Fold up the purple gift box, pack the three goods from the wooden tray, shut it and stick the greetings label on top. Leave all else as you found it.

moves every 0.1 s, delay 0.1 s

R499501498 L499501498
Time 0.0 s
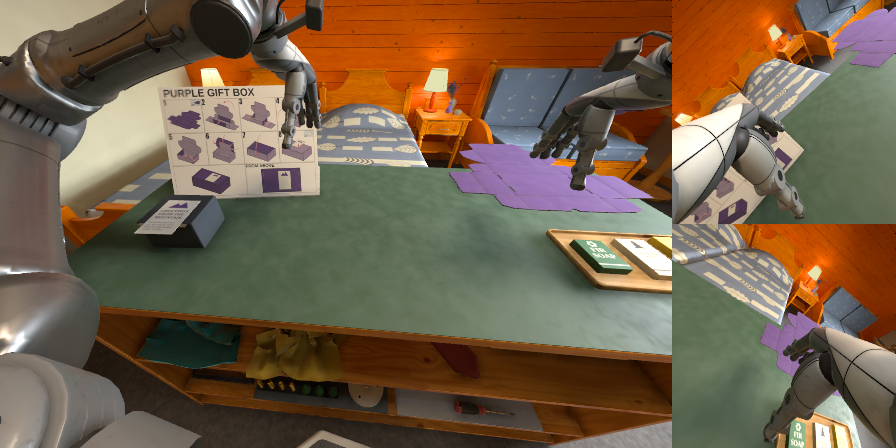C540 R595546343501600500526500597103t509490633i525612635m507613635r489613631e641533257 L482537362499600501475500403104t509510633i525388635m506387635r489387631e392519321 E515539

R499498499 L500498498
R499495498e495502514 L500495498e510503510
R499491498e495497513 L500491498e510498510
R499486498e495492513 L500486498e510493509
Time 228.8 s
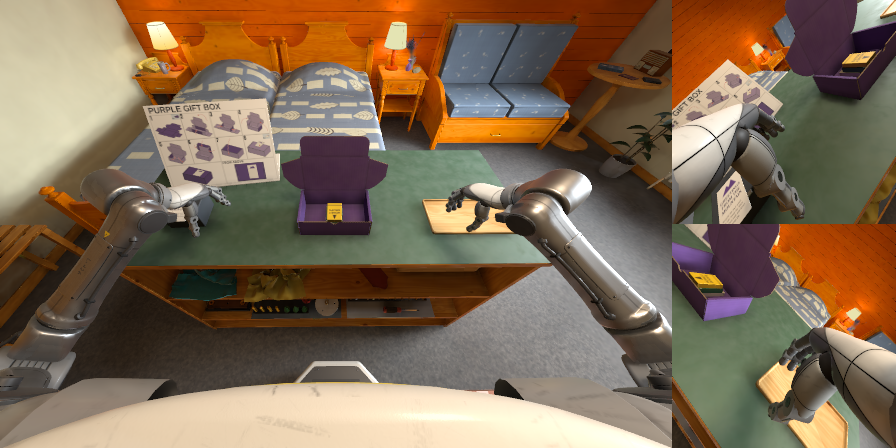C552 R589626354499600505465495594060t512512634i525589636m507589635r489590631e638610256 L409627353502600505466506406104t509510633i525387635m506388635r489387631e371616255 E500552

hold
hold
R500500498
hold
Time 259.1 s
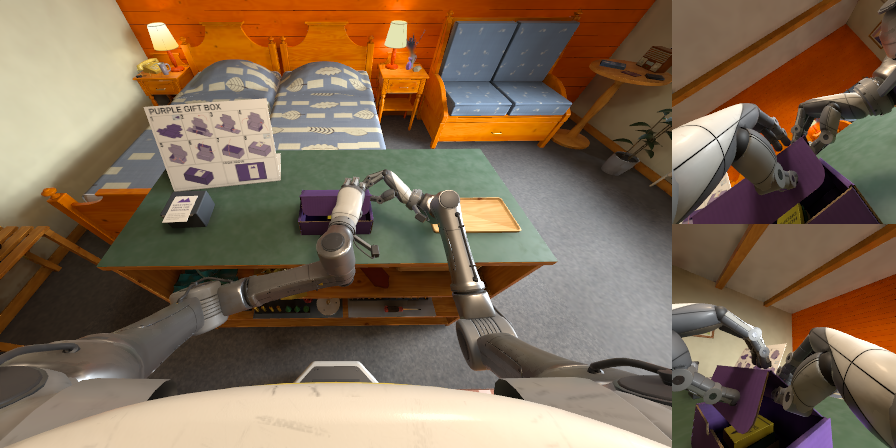C552 R518625379410542512474427563002t515531633i524549634m505549635r489548629e580639273 L513623366515567573486575435040t514477634i525421636m507421635r489421631e421632289 E500552

R499508491511500500500t490529489m501491495 L498515498e496501497
R499509492511500500500t490529489i497492497m499495498 L499514497
R499508493511500500500t490529489m500493496 L499513498
R499508494509500499500t490529489m501490494r500498499 L499511498
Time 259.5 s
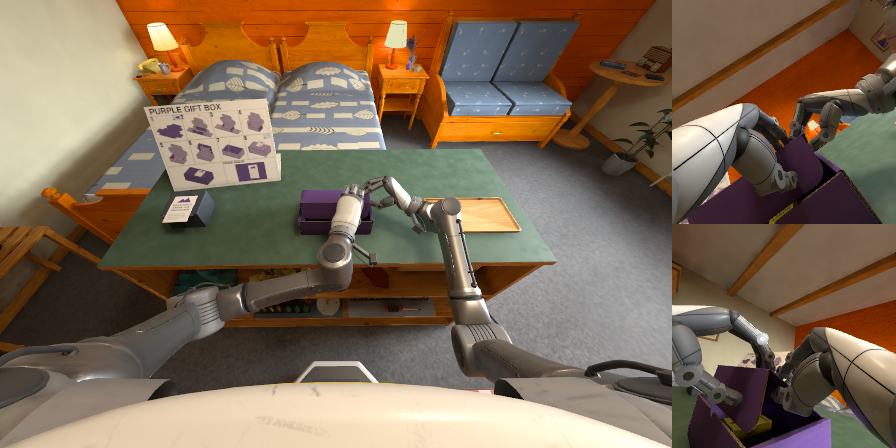C552 R518628376410540519475418551002t516532633i525550634m506550635r489549629e577641270 L513628365515564575487576437041t514478634i525421636m507421635r489421631e420633287 E500552

R499507495507499499500t490528489i497490496m499494497e502500500 L499509498t500499500
R499508495508499500500t490528489m498495497e505499501 L499507498495500500500
R499508495509500500500t490528489i497489495m499493496e505499500 L498505499489500502500t500498500
R500506496t490528489 L492500497485500503500
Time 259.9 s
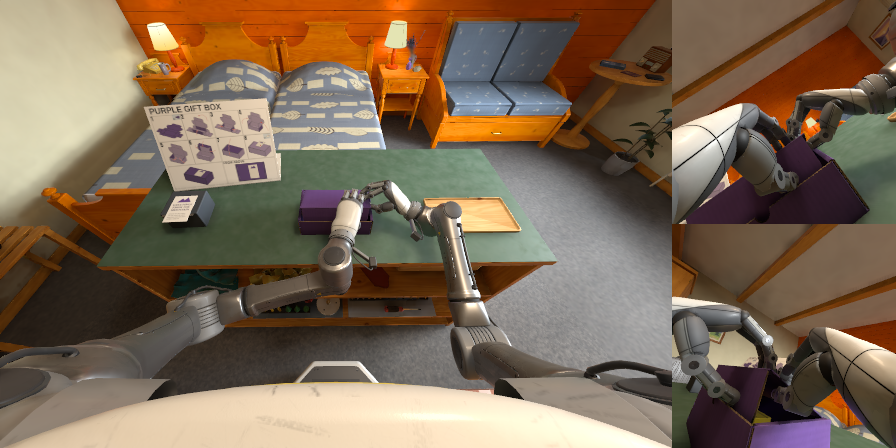C552 R518630375410537524475412540002t516532633i523550634m506550635r489549629e577642269 L513632364515568572486573433042t514480634i525421636m507421635r489421631e420634285 E500552

R500504498502500499500t490528489i498487494m500492495 L484496494483500504500t501497500
Rt490528489i499484492m500491495 L478495491484500503500e489493507
Rt490528489i499486493m499493496 L478496490487500503500
Rt490528489i497492496m498496498 L485498493492500502500
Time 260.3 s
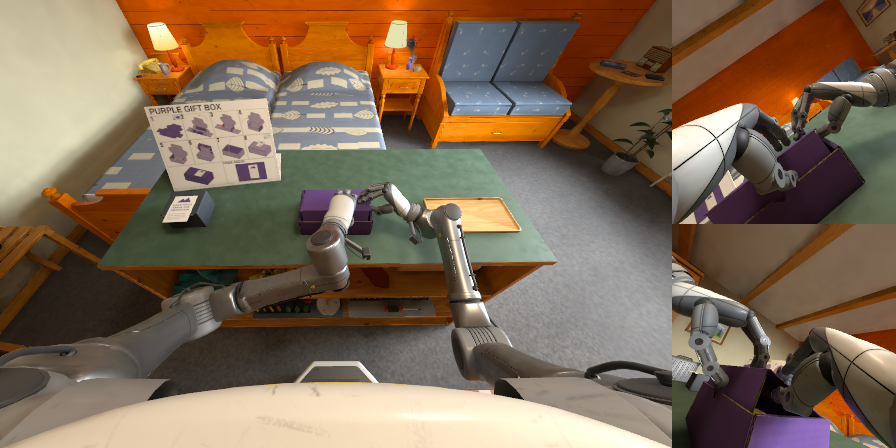C552 R518631374410536525474411537001t516531633i524549634m508550635r489548629e577642269 L506631361512583555483556419039t514477634i525421636m507421635r489421631e418633286 E500552

Rt490528489m499494497 L494500496t500501500
Rt490528489i498489495m500492496
Rt490528489i498487494
Rt494522493i499488495m499494497
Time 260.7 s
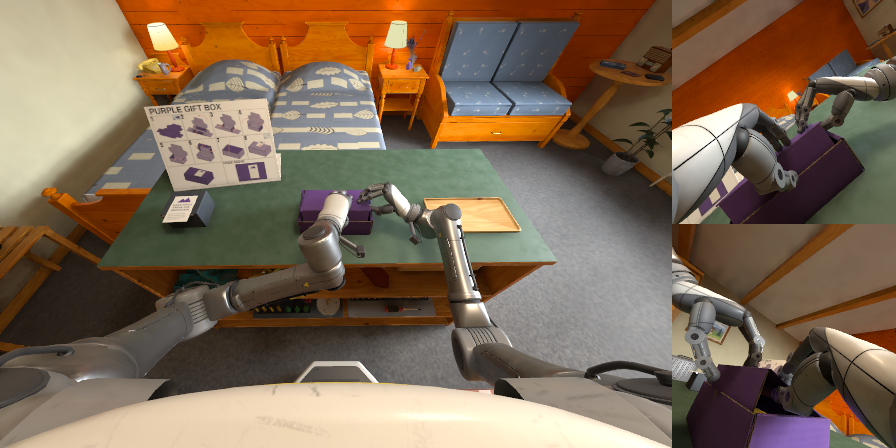C552 R518631374410537525474411537002t516532633i523550634m507550635r489549629e577642269 L504631360511586550483552416040t514477634i525421636m507421635r489421631e415632286 E500552

Rt496509498i499496498m499498499r500499500
R500501498t500501500i497501500m500501500r500501500
R501501498t500500499i497503500
Rm500501500r500501500
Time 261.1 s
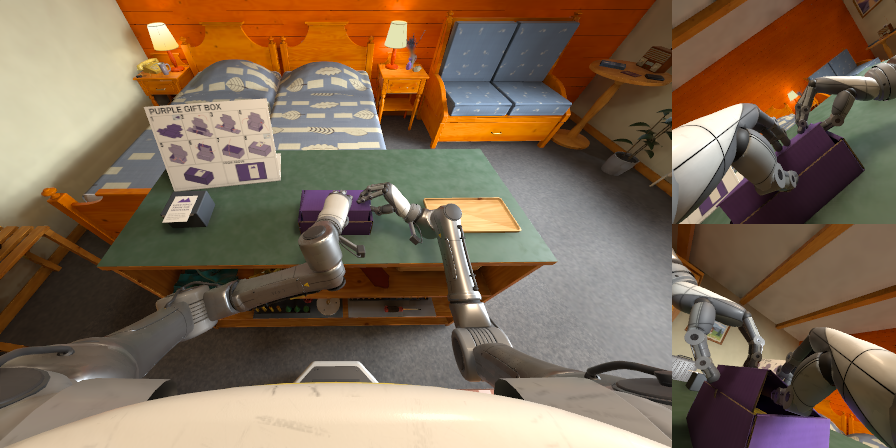C552 R518631374410537525474411538004t515530634i523551634m507551635r489550630e577642268 L504631360511586550483552416040t514478634i525421636m507421635r489421631e415632286 E500552

R502500499t500500499i499501500m500501500r500501500
R502500498t500500499i500502500m500503499r500503500
R505500498t500497500i500509500m500508499r500506500
R508499497t499496501i500512499m499514500r500511500
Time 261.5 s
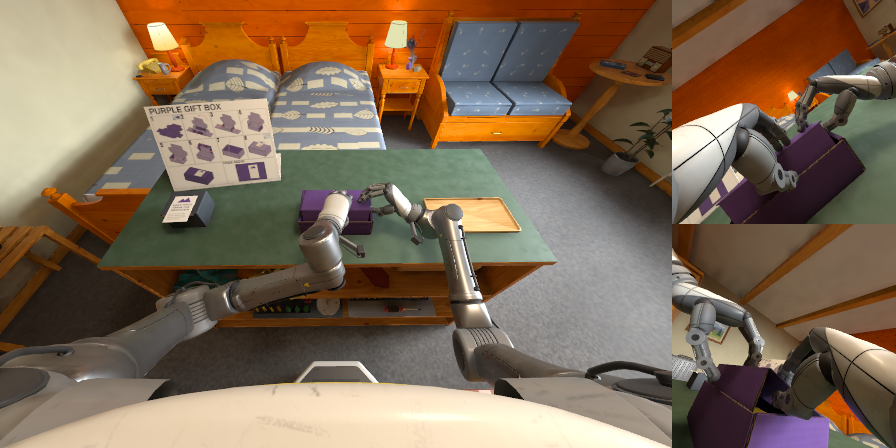C552 R519632374410537525474411538011t515526633i523554634m507554635r489552630e578642268 L504631360511586550483552416040t514478634i525421636m507421635r489421631e415632286 E500552

R514498495i501516501m499514501r500514501
R519498494i502510502r500513502
R524498492i502504501 Li500501500
R527497491t500502500
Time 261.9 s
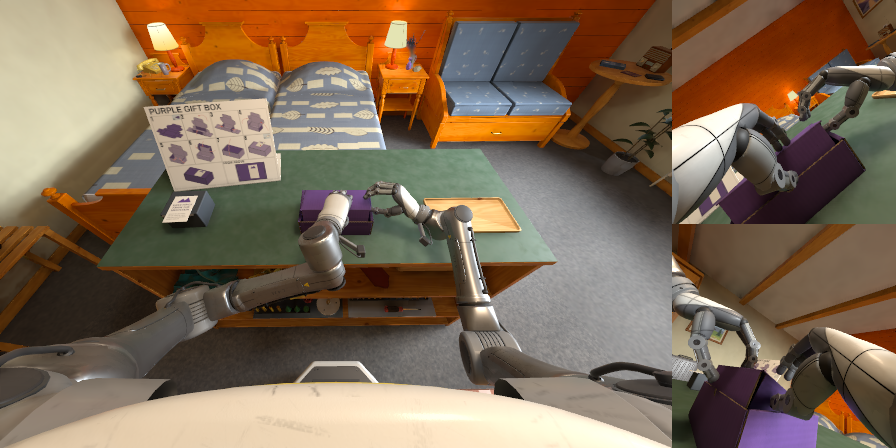C552 R525631372411537525474411537031t514523634i524570636m506569635r489568631e581642267 L504631360511586551483552416040t514478634i525421636m507421635r489421631e415632286 E500552

R533496490499499499500t500503500 L499505498497500501500
R536495489499499498500t501504500 L499510496495500501500
R530494492498500492500 L500514496496500501500
R520494496497499487500t500503500 L500518496
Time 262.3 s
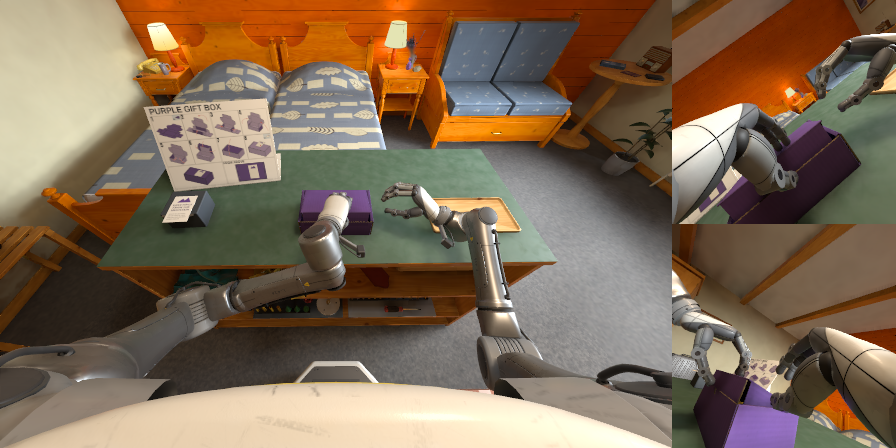C552 R539629368411539524471412538027t515526634i525569635m506570635r489570631e588641263 L504633359510588547482548414041t514478634i525421636m507421635r489421631e415632286 E500552

R513494499496499483500t500503500 L499517496
R510494500495499482500t500503500 L499515496e497501497
R510493500495500481500t500503500 L499512497
R510493500496500481500 L499510499
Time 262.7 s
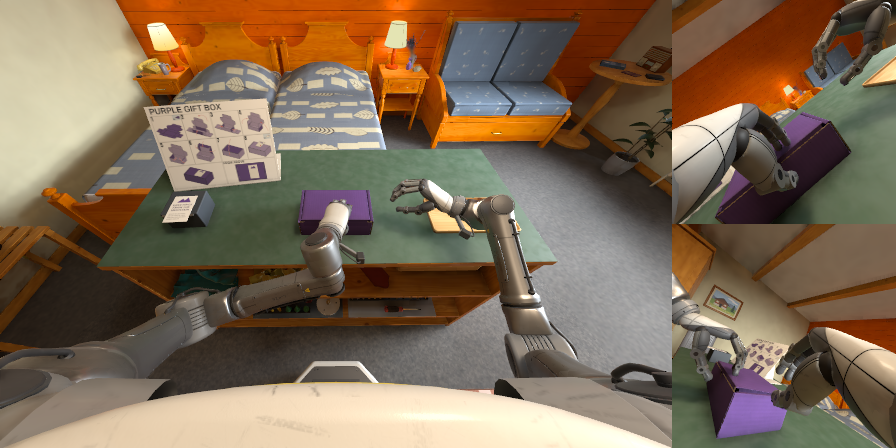C552 R546627368423561520451424543023t515530634i525569635m506570635r489570631e601635264 L504639358509588546482547414041t514478634i525421636m507420635r489421631e415634283 E500552

R510494500496499481500 L499507499m500502501
R509494500495499481500 L499504499
R509494500495499481500 Lm500503500
R509495500496499482500
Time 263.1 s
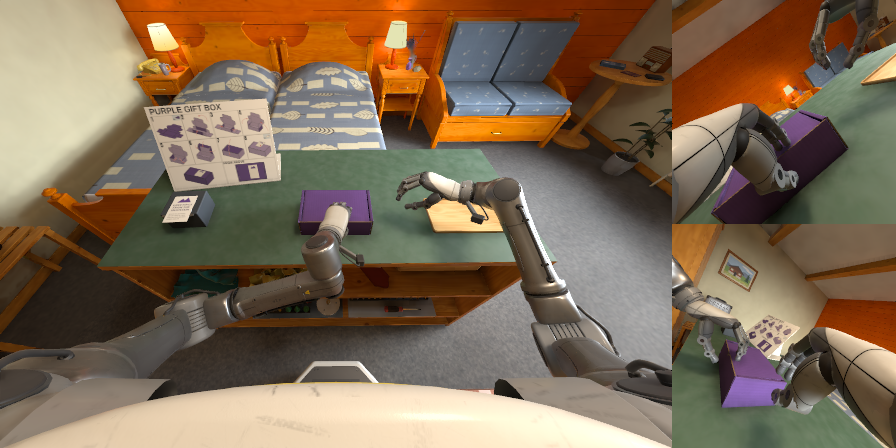C552 R551625368443581515432443547022t515531634i525569635m506570635r489570631e612626269 L504641358510588547482548414041t514478634i525422636m506420636r489421631e414634283 E500552

R509495501496499482500
R509495500496499481500
R509494500495499481500 Lm500504500
R509494500495500481500
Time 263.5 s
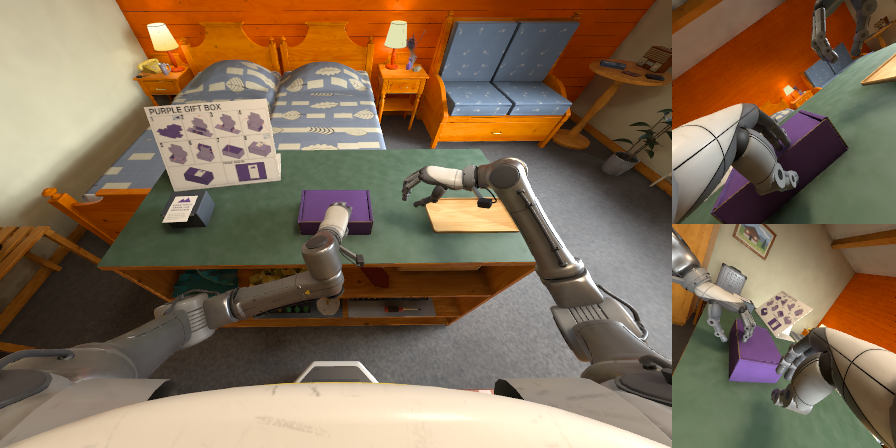C552 R556624369466594509420466549022t515531634i525569635m506570635r489570631e620616275 L504641358510588547482548414041t514478634i525422636m506420636r489421631e414634282 E500552

R509495500496500481500
R508496500496499482500 Lm500504499
R507496500496499485500
R506497500497500488500
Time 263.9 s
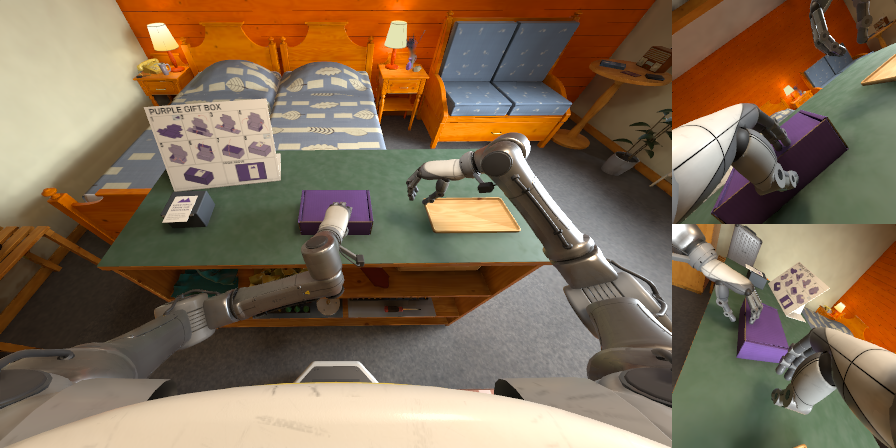C552 R561622369491600502414491550022t515531634i525569635m506570635r489570631e624606283 L504641358510588547482548414041t514478634i525422636m506420636r489421631e414634283 E500552

R503498500498500493500 Lm500505499
hold
R499500499500500499500
hold
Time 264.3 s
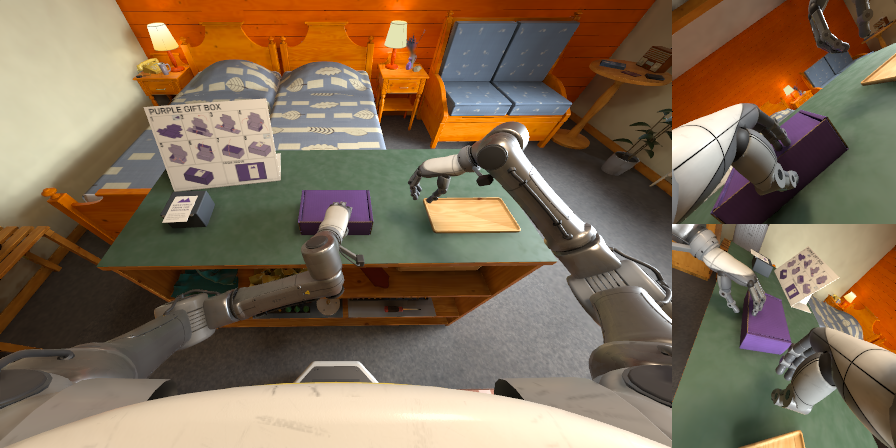C552 R563621369500600500413500550022t515531634i525569635m506570635r489570631e624602286 L504641358510588547482548414040t514478634i525422636m506420635r489421631e414634282 E500552

hold
Lm500506499
hold
R498500499
R497500499
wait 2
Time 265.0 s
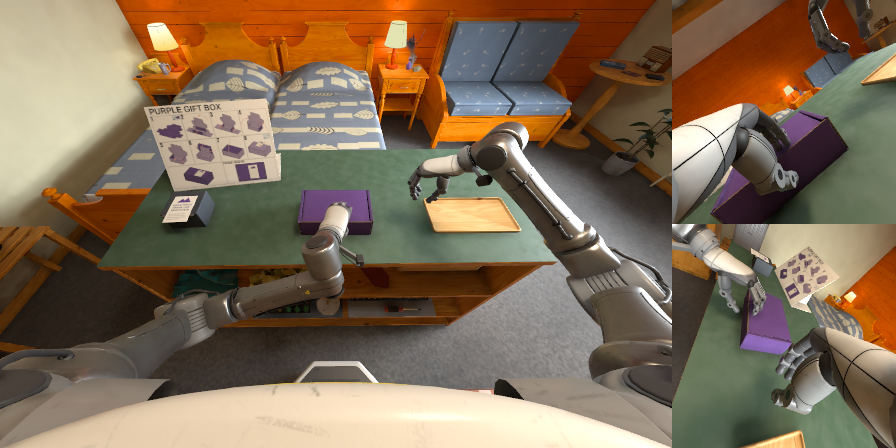C552 R562621369500600500413500550022t515531634i525569635m506570635r489570631e624602286 L504641358510588547482548414040t514478634i525422636m506420635r489421631e414634282 E500552

hold
L498488497t501497500i500504500r500503500
L494475495t501495500i500506500m500506500r500505500
L480473495501499500500t501495500i500506500m500504500r500505500e487493506
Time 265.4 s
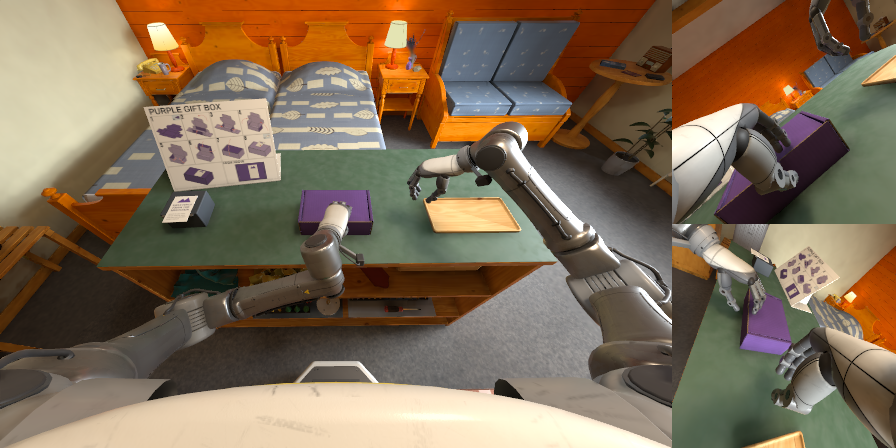C553 R562622369500600500413500550022t515531634i525569635m506570635r489570631e624602286 L503638357510588546482547414035t514476634i525424636m506425635r489422631e415634283 E500552

L463483494504498500500t501496500i500505500m500504501r500505500e471492496
L450493494505497499500t501496500m500504500r500504500e459493484
L445498494506496499500t500498500m500501500r500503500e454492476
L444501495506496500500t501489498i499506499m500503499e453489472
